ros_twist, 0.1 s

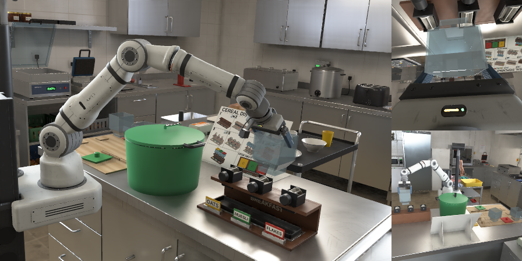R 596 -483 306, 69 10 -72, -15 99 0, 104. Base. Camera -387 -1312 641, 60 76 -25, 79 -61 5

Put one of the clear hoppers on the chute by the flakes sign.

twist: {linear: {x: 0.000, y: -0.007, z: 0.001}, angular: {x: 0.00, y: 0.00, z: 0.00}}
gripper: {position: 0.094}
cmd_vel: {linear: {x: 0.000, y: 0.000}, angular: {z: 0.00}}
